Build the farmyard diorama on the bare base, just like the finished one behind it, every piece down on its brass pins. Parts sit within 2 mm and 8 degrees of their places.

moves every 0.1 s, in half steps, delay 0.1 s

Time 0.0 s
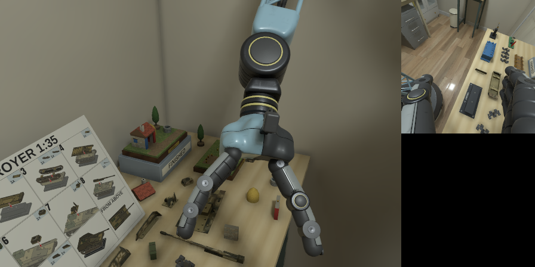C528 R515591341486567427401489509152t500408676i530590678m500590678r470590678e572468465

hold
Ri500503499r500503499
Ri500513494r500513494
Ri500520490r500520490
Ri500527483r500527483
Ri500521485r500521485
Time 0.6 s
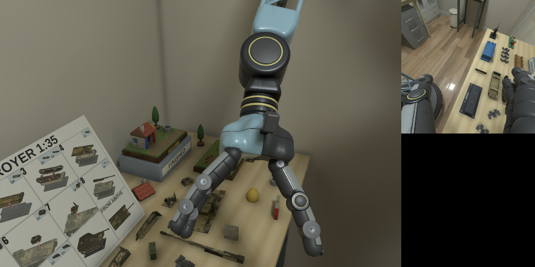C528 R515591341486567427401489509152t500407676i530610668m500590678r470610668e572468465

Ri500514489r500514489
Ri500507494r500507494
hold
hold
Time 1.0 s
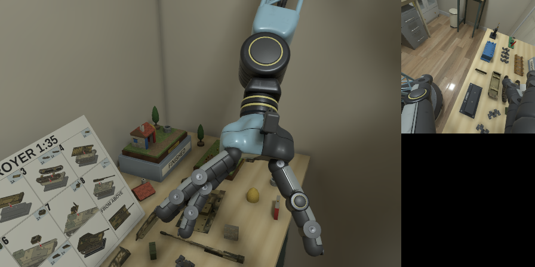C528 R515591341486567427401489509152t500407676i530624657m500590678r470624657e572468465

R501508502500502500500t500504500m500497500
R501520504502504501500t500507500m500493500
R502528513504512499500t500510500m500490500
R502530521507522498500t500510499m500490499
R506530531511528499500t500509499m500490499
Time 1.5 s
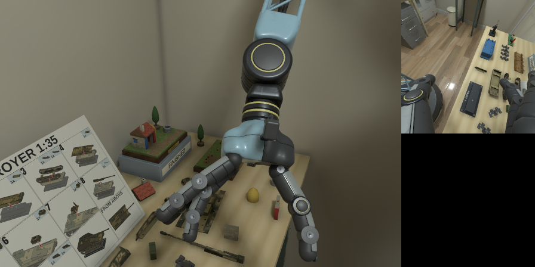C528 R515596344482569430402489515141t500416676i530625657m500581679r470625657e571467464

R506528537513532498500t500508500m500490500
R503524538513536498500t500507500m500490500
R503522538514538496500t500506500m500489500
R506518537514536496500t500507500m500489500
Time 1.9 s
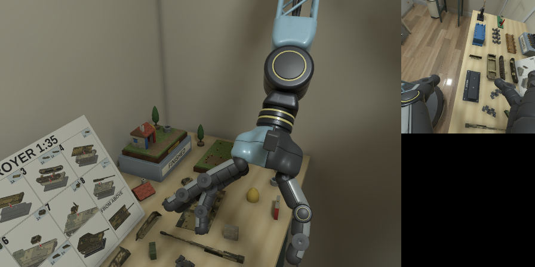C528 R516602352467575442408489538119t500426676i530625657m500568678r470625657e566459458

R503518538512536495500t500507500m500489500
R503518538512536493500t500508499m500489500
R504516537513536491500t500509499m500489500
R500516535513536491500t500509500m500489500
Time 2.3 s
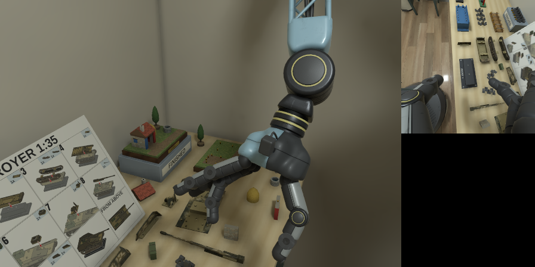C528 R516606361457581459421489561097t500434676i530625657m500554678r470625657e560453451

R502516536511536491500t500509500m500489500
R502514538509536490500t500509500m500488500
R502514538509536490500t500509500m500488500
R501516534509536490500t500509500m500488500
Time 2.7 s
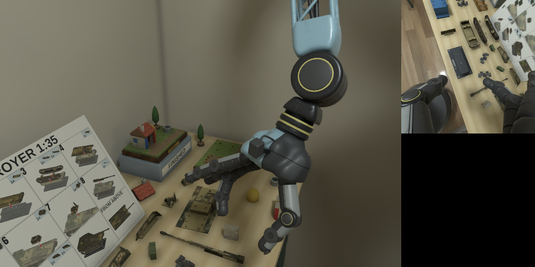C528 R516609369454586477440489579074t500444676i530625657m500541678r470625657e554450444

R501516534509536490500t500510500m500488500
R500514537508536488500t500511500m500489500
R498514537506536487500t500512500m500495500
R498514535506536487500t500512500m500496500
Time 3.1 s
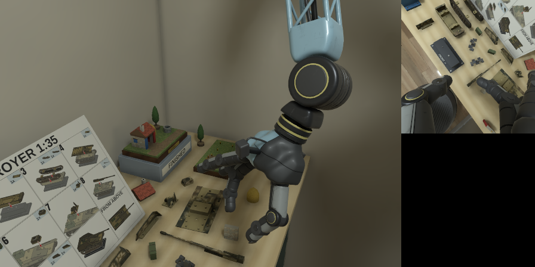C528 R517613378458590494462488592048t500455676i530625657m500527678r470625657e550449438

R498514535506536487500t500512500
R498514537504536487500t500512500
R497516539503536488500t500502499m500496499
R499516539503536488500t500508497i500495504m500485495r500495504
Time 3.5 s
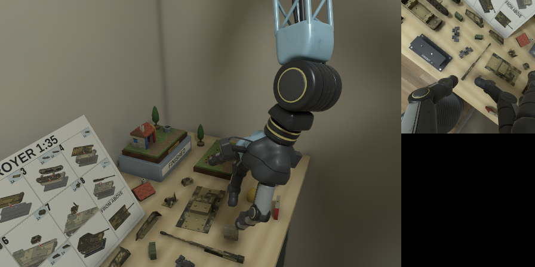C528 R516616386466594507487488598033t500469676i530625657m500524678r470625657e546447433

R500516537502536486500t500502500i500501500m500501500r500501500
R498516537500534485500t500503501i500501499r500501499
R497518539499534487500t500502501
R497524539499534487500t500503499i500499501m500495498r500499501
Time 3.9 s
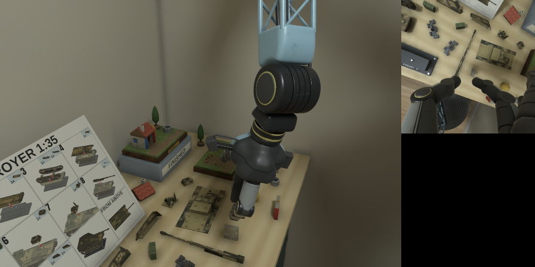C528 R516620395478596515513488598028t500471676i530624657m500523677r470624657e543447429

R500528537499532487500t500510497i500494505m500482494r500494505
R499532525498524491500t500501500i500501500m500500501r500501500
R500538515499512496500m500508503
R500532506501504498500
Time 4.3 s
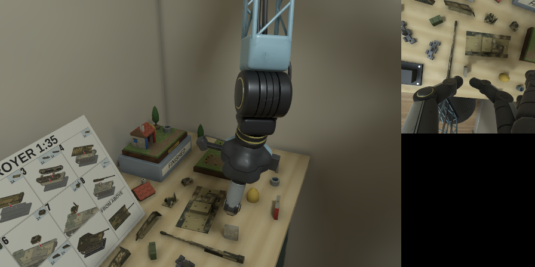C528 R516627402489598517532487594016t500476674i530623658m500516676r470623658e540451427

R499516502t500498501
R501504498500500500500
R502500501
hold
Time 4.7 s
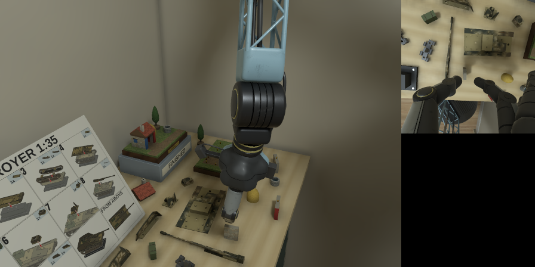C528 R516630402490598517533487594027t500474676i530625657m500524678r470625657e540453427

hold
R501500498m500499500
R501508498
R500518500t500504499i500497502m500492498r500497502
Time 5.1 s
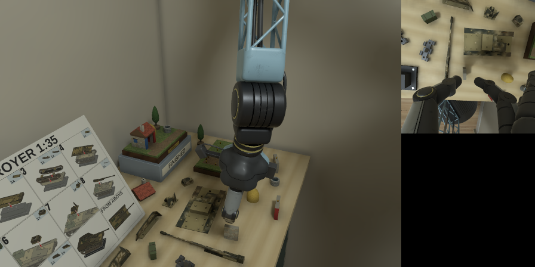C528 R516630402489598517533487594027t500474676i530625657m500524678r470625657e539454427

R498532499500498500500t500501500i500499500m500499500r500499500
R499540498500496500500t500503500m500496499
R499544498t500500501i500502498m500503501r500502498
R501544498i500501500r500501500
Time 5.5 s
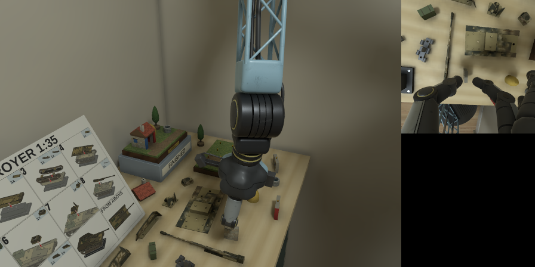C528 R516638402490598517531487594021t500476675i530623657m500520677r470623657e537462428

R500536500
R502526501i500500501m500501500r500500501
R500516500
R500510500
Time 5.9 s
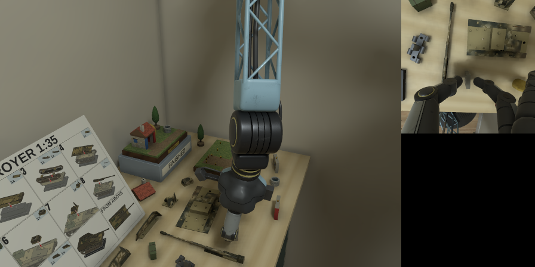C528 R516645402490598517531487594024t500475676i530625657m500522678r470625657e537469429

Ri500501499r500501499
hold
hold
Rt500504500m500497500
Rt500506500m500495500
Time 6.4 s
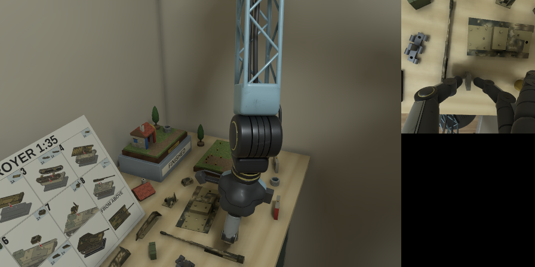C528 R516646402489598517531487594024t500475676i530623659m500522678r470623659e537469429

Rt500506500
Rt500506500m500495500
Rt500506500m500495500
Rt500506500m500495500
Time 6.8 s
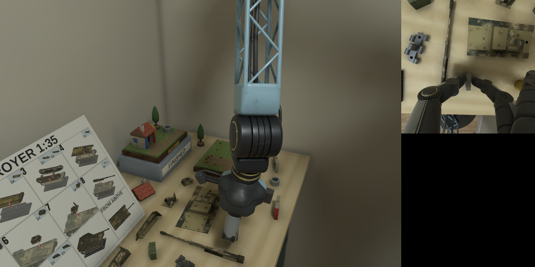C528 R516646402489598517531487594011t500482676i530623659m500516678r470623659e537469429

Rt500506500m500495500
Rt500504498m500494498
Rt500512494i500499501m500481491r500499501
Rt500519490i500495504m500470484r500495504
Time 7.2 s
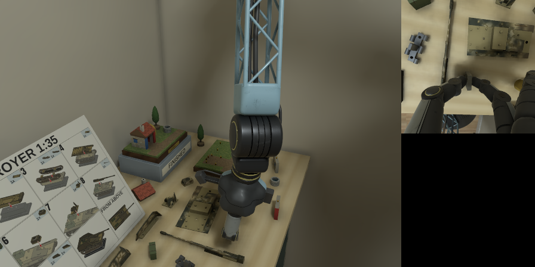C528 R516646401489598517531487594005t500486676i530623659m500514678r470623659e537469429

R500498500t500521489i500491507m500467482r500491507
R500492500t500521489i500492507m500467482r500492507
R502484501i500492506r500492506
R502476501i500492505r500492505
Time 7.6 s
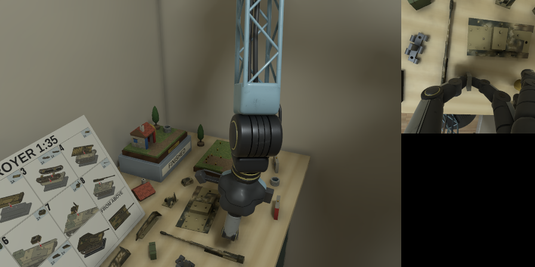C528 R516645401489598517531487594002t500487675i530615665m500513677r470615665e537468429

R500472500i500495503r500495503
R500474500
R500480500
R500488500
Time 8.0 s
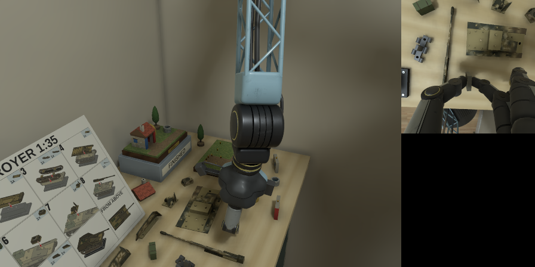C528 R516639402489598517531487594002t500487675i530603673m500513677r470603673e538462428

hold
R500498500
hold
hold
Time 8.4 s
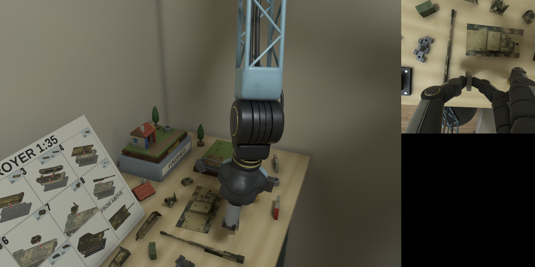C528 R516638402489598517531487594002t500487675i530603674m500513677r470603674e538462428

hold
R501488502
R500474508500504500500
R497468524500514500500
R495472540500526500500
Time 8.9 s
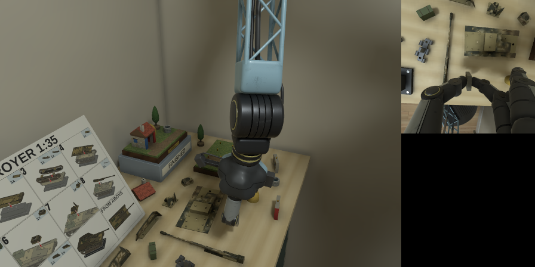C528 R515634404490598518535487593002t500487675i530603674m500513677r470603674e539457428

R491480552500532500500
R489484559500536500500
R489490561500536500500
R489492559500536500500
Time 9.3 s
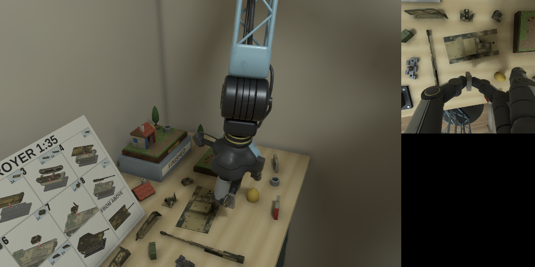C528 R513630416495598519558487581002t500487675i530603674m500513677r470603674e543453431

R489494561500538500500
R490494562499538502500
R490494562499536502500
R490496562500536500500
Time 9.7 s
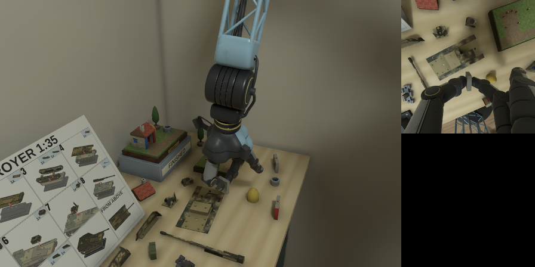C528 R511629429500598520578488561002t500487675i530603674m500513677r470603674e547452436

R490498562500536500500
R491498560500536500500
R490496562500536500500
R489498561499538502500
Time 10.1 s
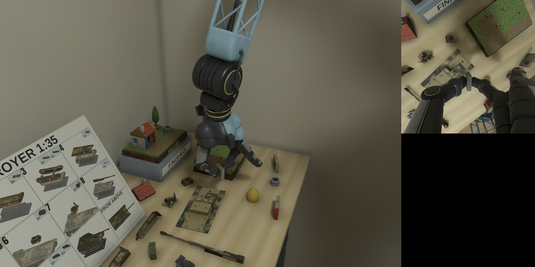C528 R509629443505598519592488538002t500487675i530603674m500513677r470603674e552455443

R490500562501538502500
R490500562502536501500
R489498561500536500500
R490500562500536500500
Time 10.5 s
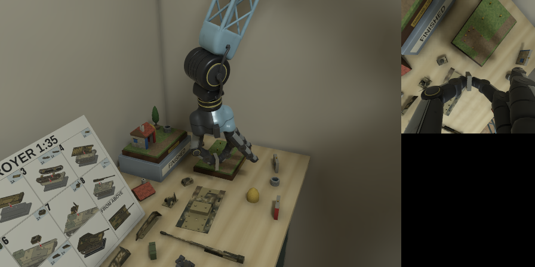C528 R507629456510598517599488510002t500487675i530603674m500513677r470603674e557460451

R490500562499536502500
R489500561501536502500
R490502562502538501500
R490502562500538500500
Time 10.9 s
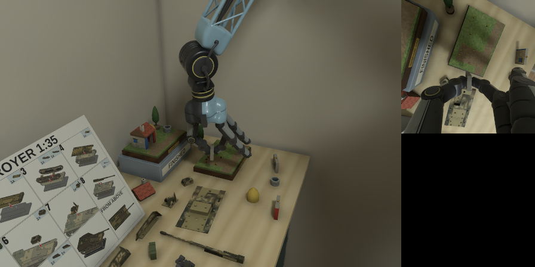C528 R505629469514598514598489482002t500487675i530603674m500513677r470603674e561465456

R490504562499536502500e513530518
R491506560501534502500e506534514
R492510548502528501500e504532509
R495516532500518500500e502530507
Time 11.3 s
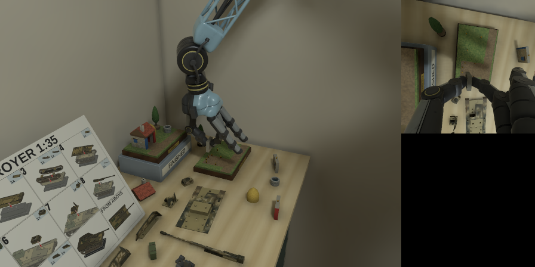C528 R503630481517598510590489458002t500487675i530603674m500513677r470603674e564473460

R497520516500510500500
R499518504
R500514500
R500508500
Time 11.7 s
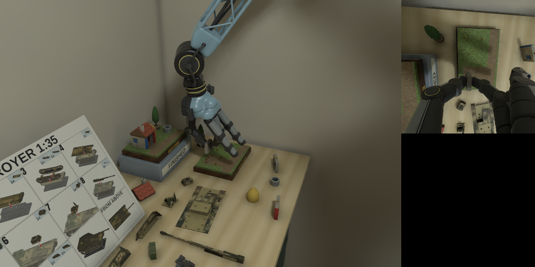C528 R503634483517598509588489454002t500487675i530603674m500513677r470603674e563477460

hold
R501502498
hold
hold
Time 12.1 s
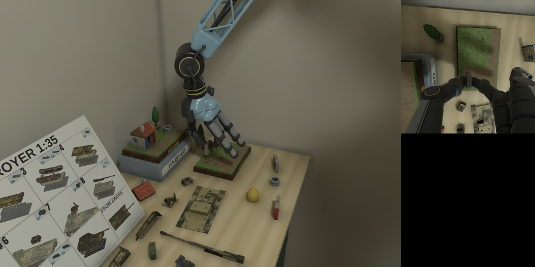C528 R503635483517598509588489454002t500487675i530603674m500513677r470603674e563478460

hold
R498506499
R496512501500498500500
R496514501
R498510499
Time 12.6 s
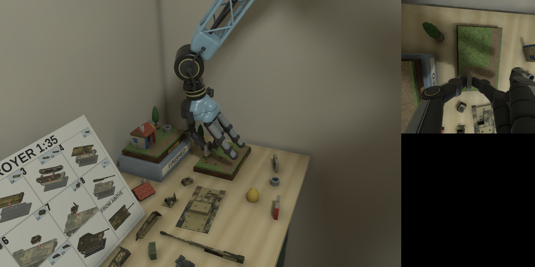C528 R502637483517598509589489455002t500487675i530603674m500513677r470603674e562480460

R500508500
R500508500
R500510500
R500510500
